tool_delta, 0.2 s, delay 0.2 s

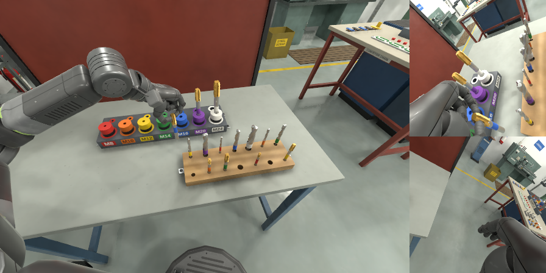R 556 174 138, 0 100 0, 18 0 98, 96, tips 15 -12 123, 21 106 124, 4 106 125, -13 107 122, -28 104 102. L -101 353 387, 3 100 3, -65 5 -76, 3, tips 18 -33 107, 19 -58 108, 6 -45 63, -10 -42 56, -22 -41 52. Base. Head 11 46. Camera 528, -1 75 66, 100 1 0

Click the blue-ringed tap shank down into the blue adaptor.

R499501500500500500500 L439425485500499480497t501485491i502516490m500500500r500500500l500500499 B500500500
